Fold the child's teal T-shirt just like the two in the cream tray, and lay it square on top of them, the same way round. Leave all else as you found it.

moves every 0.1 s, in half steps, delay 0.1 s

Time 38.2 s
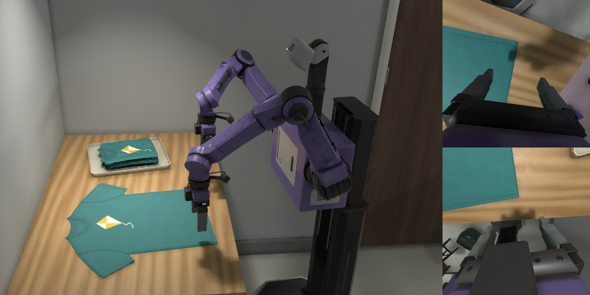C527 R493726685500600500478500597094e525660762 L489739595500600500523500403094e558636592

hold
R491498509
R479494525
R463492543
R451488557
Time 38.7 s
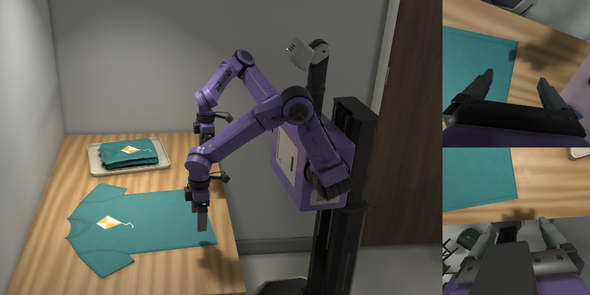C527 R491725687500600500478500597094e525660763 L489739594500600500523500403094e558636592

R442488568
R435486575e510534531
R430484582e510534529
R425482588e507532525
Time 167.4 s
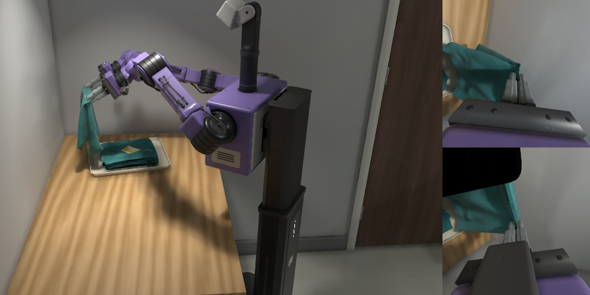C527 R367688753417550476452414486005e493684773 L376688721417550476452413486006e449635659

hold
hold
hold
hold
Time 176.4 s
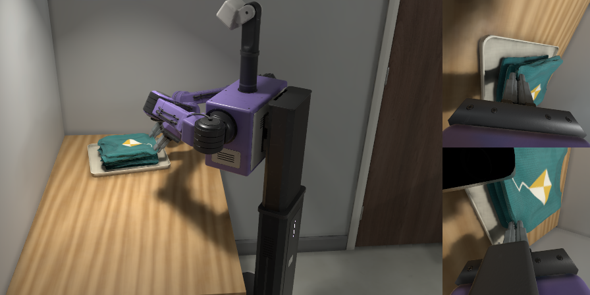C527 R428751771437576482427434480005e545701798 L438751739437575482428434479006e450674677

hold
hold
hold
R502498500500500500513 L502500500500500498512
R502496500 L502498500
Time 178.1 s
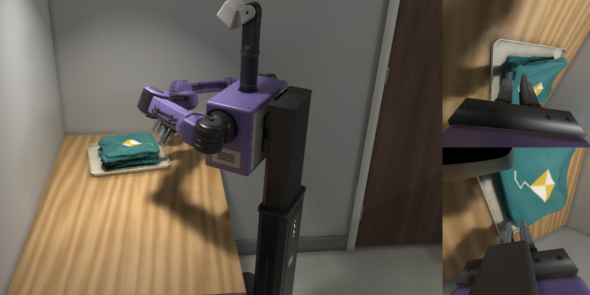C527 R434743772453587487416451476018e541695800 L443743739453587486416451476018e444668671

R471418492513500456500 L480418454511500458500e438474407
R460420489513500456500 L469420448511500458500e441482401
R450426484513498458500 L461428445511500458500e447490400
R445434483513498462500 L453438446511498460500e456498405
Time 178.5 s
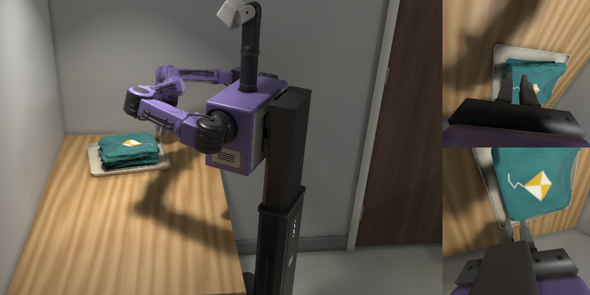C527 R430730771475596492407473474018e525688797 L441730733474596493407473474018e434664657

R447448483510498468500 L453452452508498467500e465506416
R454460486509500477500 L456464459507500475500
R462474489506500483500 L466476468504500481500
R473486493504500487500 L475486477502500486500
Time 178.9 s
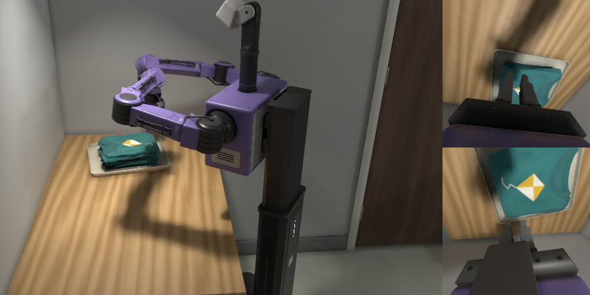C527 R422721769494600498404493472018e507679788 L434721725494600498404493472018e427664643

R481492496503500492500 L484492486
L491498493501500496500
hold
L500500500
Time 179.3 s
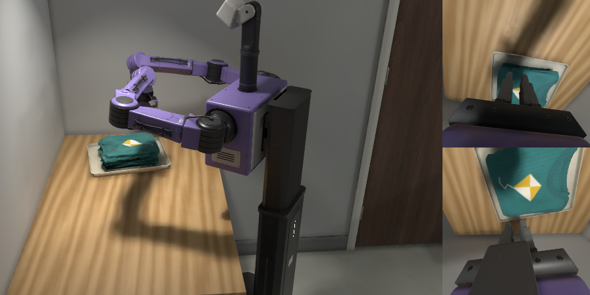C527 R418719768500600500404500472018e500676782 L430719722500600500404500472018e426665638

R502500500
hold
B500500505
B500500518
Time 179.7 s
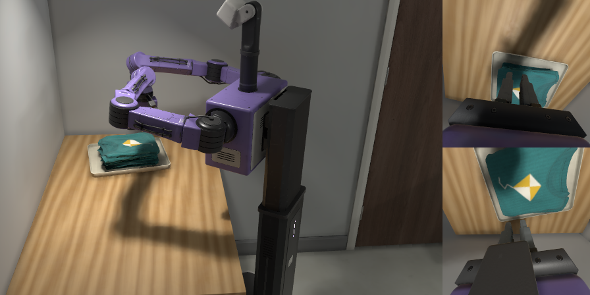C527 R418719768500600500404500472018e500676782 L430719722500600500404500472018e426665638

R500500498 B500500537
R497500494 L498500496 B500500553
B500500562
R497498494 L497500494 B500500563
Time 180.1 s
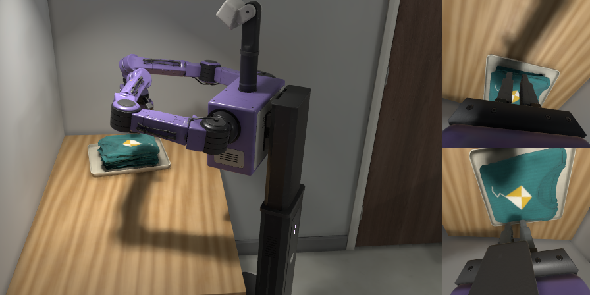C527 R410719757500600499407499464018e490676778 L426719712500600500407500464018e429665628

B500500557
B500500544
B500500525
R501500504 L502500504
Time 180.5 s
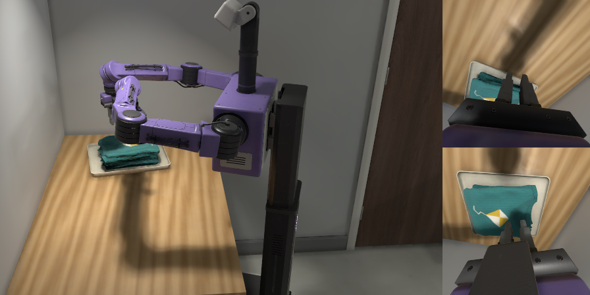C527 R396719733500600500414500449018e472676768 L420719692500600500414500449018e437665610

R501500506 L503500506
Re500510500
R502500502
hold
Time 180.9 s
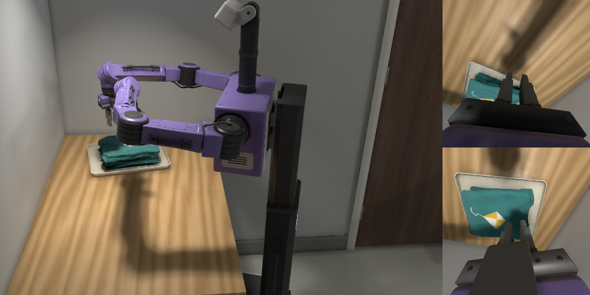C527 R396719732500600500415500448018e471676767 L420719691500600500415500448018e437665609

hold
hold
hold
R493502521499504504500 L491502507499504504500
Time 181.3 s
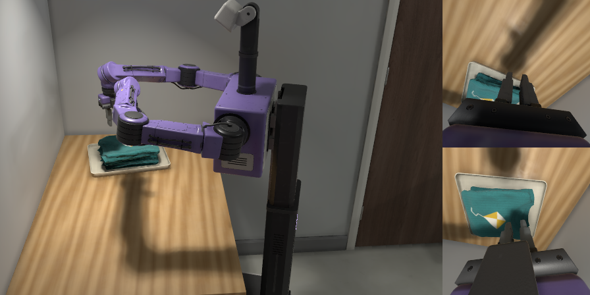C527 R396719732500600500415500448018e471677768 L420719691500600500415500448018e437665609

R485506540497508506500 L478506515497508506500
R474512566495512511500 L465512527495512511500
R468520583494514513500 L456520534494514513500
R462528600492516517500e522526529 L449528541492516517500e503522556
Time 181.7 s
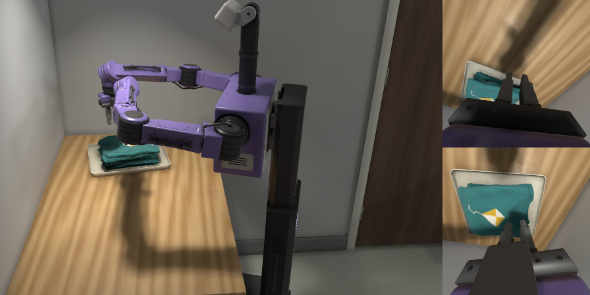C527 R394720737497600499413497450018e472678770 L417720693497600499413497451018e437665612

R457536606492518519500 L443536544492518519500e503528558
R456542613492520519500 L441542544492520519500e504534566
R456548613492520519500 L441546546492520519500e508534565
R458550610492520519500 L443550544492520519500e510536565
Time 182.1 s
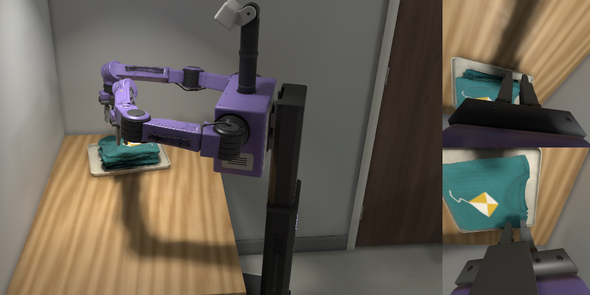C527 R387725753488599495410487459018e476682774 L409725700488599495410487459018e438669622

R461550602494518519500 L447550541492518519500e513536557
R465546589494516517500 L452546536494516517500
R471540574496512513500 L461540529496512515500
R482526549497508508500 L474526519497508510500
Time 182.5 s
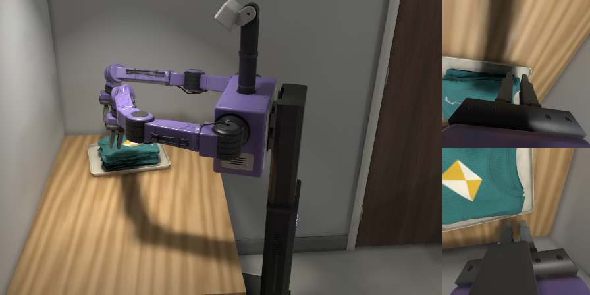C527 R381733770478597493408476470018e477685775 L400733706478597492408477470018e440674632

hold
R497504508
hold
hold
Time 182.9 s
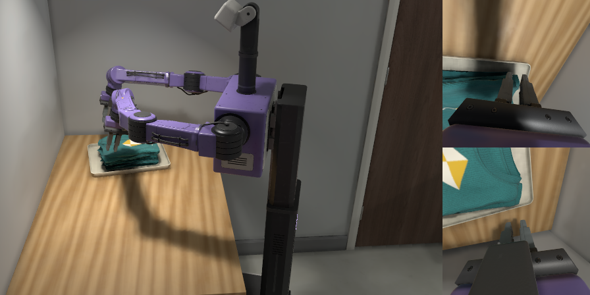C527 R379736776474596492408473473018e477686775 L397736709474596492408472473018e441676635

hold
R498516500 L498518500
R496534501 L498534500
R496554502 L496556501
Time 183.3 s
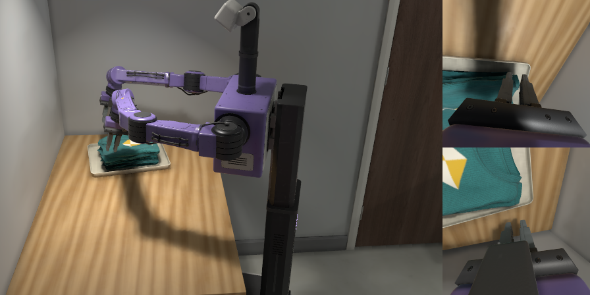C527 R379737776474596492408473473018e477686775 L396737709473596492408472473018e441676635

R494566503 L496566501
R495568505 L496568499e505540509
R495562505 L496562501
R496552502 L498552500
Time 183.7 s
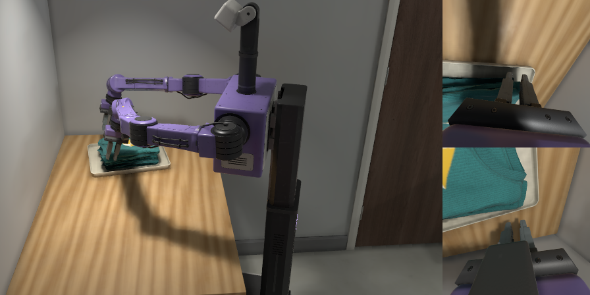C527 R378748777474596492408473473018e476689772 L396748709473596492408472473018e442681637

R498542500 L498544500
R500536498 L500536500
R502534498 L500534502
R501524496 L501524504
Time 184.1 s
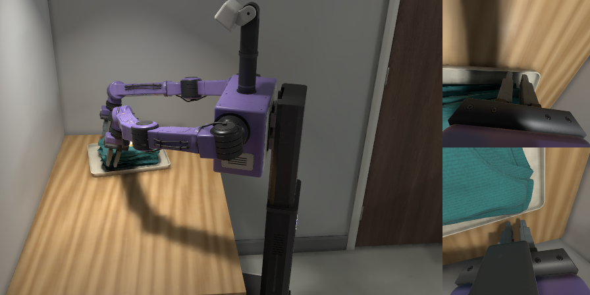C527 R377755777474596492408473473018e474691769 L395755709473596492408472473018e443685638

R503514492e504514501 L499512508
R502504488e507510505 L497504510
R504500483e509510509 L498500514
R506498481 L496498517
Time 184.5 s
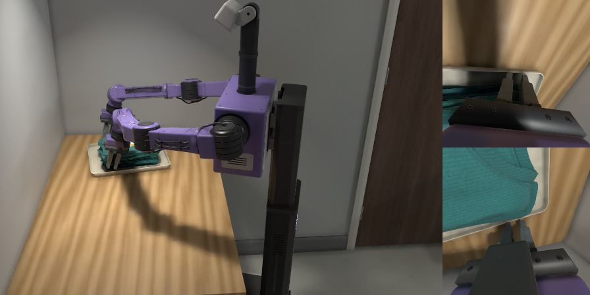C527 R378757776474596492408473473018e475693769 L395757710473596492408472473018e444687640

R506498481 L496498519
R506498481 L496498517
R504498481 L496500519
R504500481 L496500515
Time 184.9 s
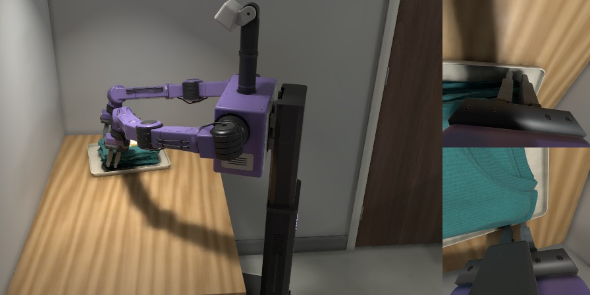C527 R378757773474596492408473473018e476694771 L395757713473596492408472473018e446687644

R504500485 L498500514
R503500492
hold
hold
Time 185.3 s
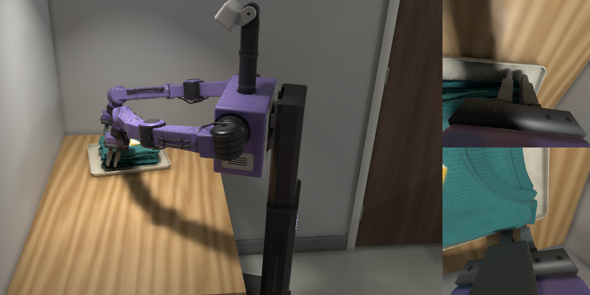C527 R379757771474596493408473473018e477694772 L394757714474596491408472473018e448687647

hold
R500496488 L499496508
R500492486 L499492510
R502488482 L500486512
R503484479 L498482514
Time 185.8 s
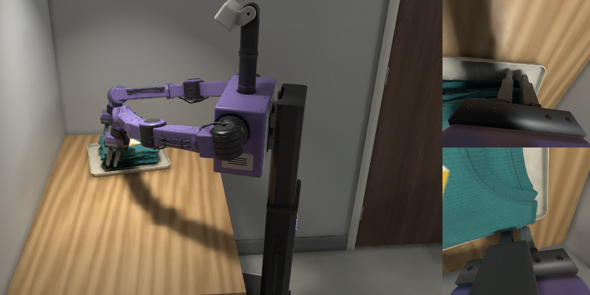C527 R379756771474596494407473474018e477694772 L394757715474596491408472474019e448687648

R503484475 L500482514
R503486477 L500484516
R502496482
L500494512
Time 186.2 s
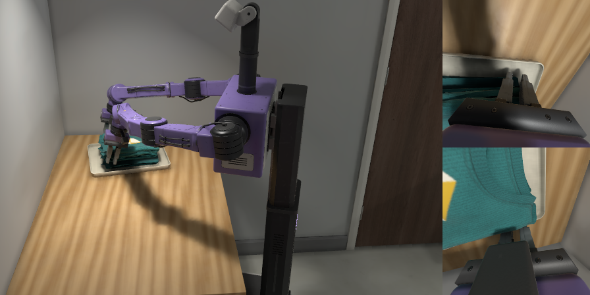C527 R379754770473596494408473473019e478693773 L394754716474596490408472474018e449686649

hold
hold
hold
hold
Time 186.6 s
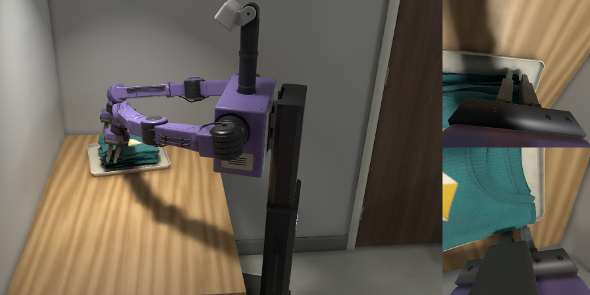C527 R379754768474596493408473473018e477693773 L394754717474596491408472474019e449686650

hold
hold
hold
R499498508 L501500492
R496498519 L504500481
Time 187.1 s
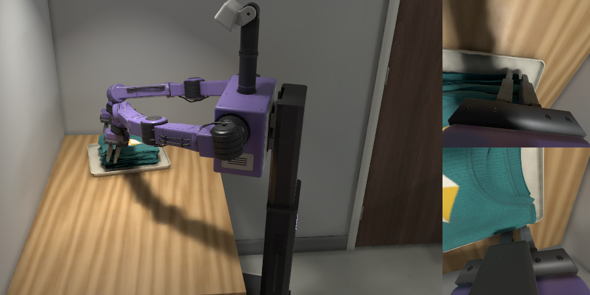C527 R379754768474596492408473473018e477693773 L394754717473596492408472473018e449686650

R494498529 L504500471
R492500535 L508500467e473500449
R492500533 L508498467
R494496529 L508496471
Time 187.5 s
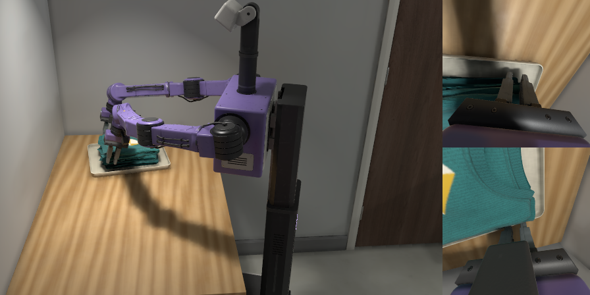C527 R379754772474596492408473473018e477692772 L394754714473596492408472473018e446685644

R495478521 L505480479
R498458512 L502460486
R499436506e503482510 L501438492
R500424502 L503424494
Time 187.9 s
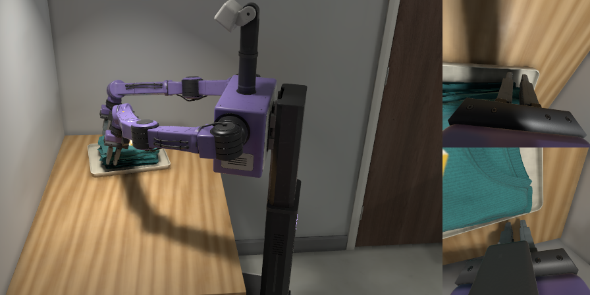C527 R378751775474596492408473473018e475691771 L395751710473596492408472473018e443684638

R500422502 L501422496e493466489
R500430500 L501430496e495472489
R500454500 L502452498
hold
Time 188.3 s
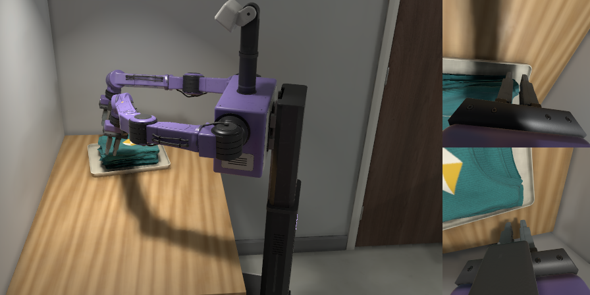C527 R378740776474596492408473473018e476687773 L396740709473596492408472473018e441678636

hold
R500498500
hold
hold
R518482498500500498540 L515484506502500498540
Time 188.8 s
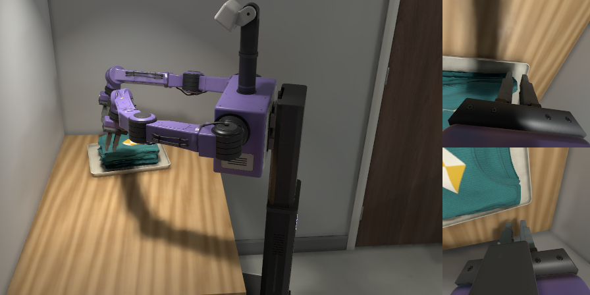C527 R378736776474596492408473473018e476686773 L396736709473596492408472473018e441677635

R536466495501500496540 L530468512501500496540
R558452495501500494540 L547452520501500494540
R574446493503500492535 L560444527501500492535
R586444491503500492500 L571442531503500490500e505472509
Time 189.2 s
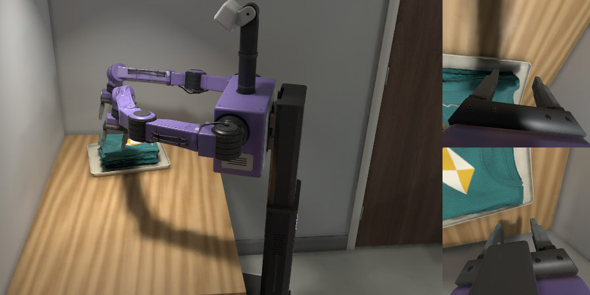C527 R382733775475597493407474473065e479685778 L399733710475597493407474473075e441674635

R593442490503500490500e560484559 L577442534503500490500
R599442489502500488500e563484554 L583442536502500488500
R603442489502500486500 L585442537502500488500
R605444489502500486500 L587444537504500487500
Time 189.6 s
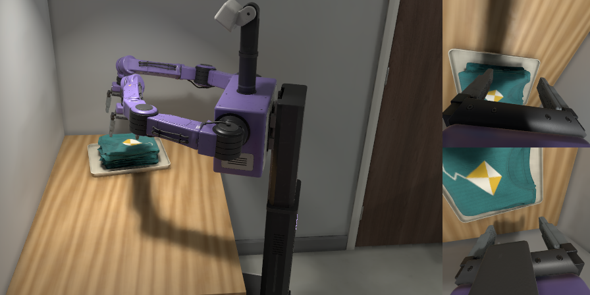C527 R396723774480598494406479473093e489682788 L411723715480598494406479473094e442670637

R603448489502500486500 L585448535504500487500
R597452490502500488500 L581452534503500490500
R589456489502500488500 L573456531503500490500e515476522
R577462490503500490500 L564462528503500492500e513482521
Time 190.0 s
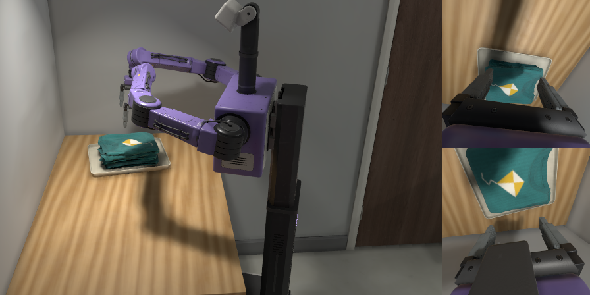C527 R412715772486599496405485473093e499678795 L424715721487599496405486472094e444664641

R566470494503500490500e534488516 L551470522503500492500
R544480494 L534480514
hold
L506496503
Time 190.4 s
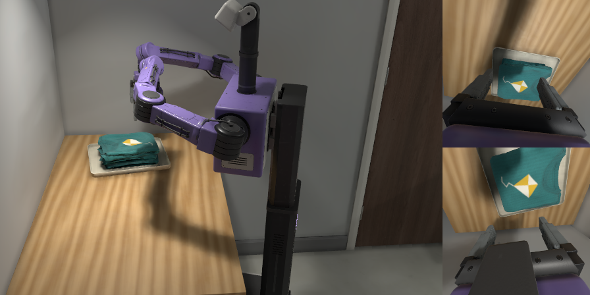C527 R423709771491600498404490472093e505675798 L434709725491600497404491472094e446661643

hold
L500500500
hold
hold
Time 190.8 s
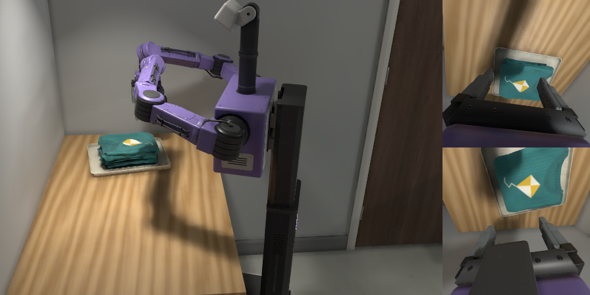C527 R424709771492600498404491472093e506675798 L434709726492600498404491472094e446661644

hold
hold
hold
hold
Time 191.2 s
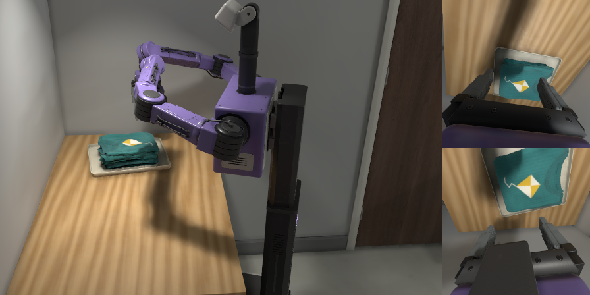C527 R424709771492600498404492472093e505675798 L434709726492600498404491472094e446661644

hold
hold
hold
hold
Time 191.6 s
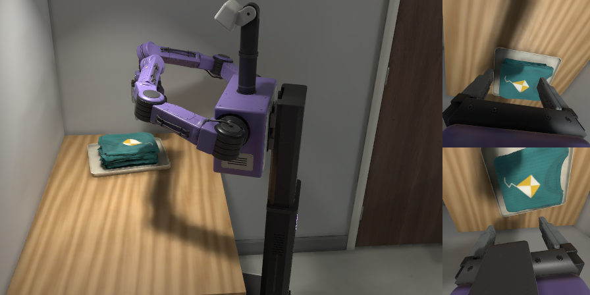C527 R424709771492600498404492472093e505675798 L434709726492600498404491472094e446661644

done
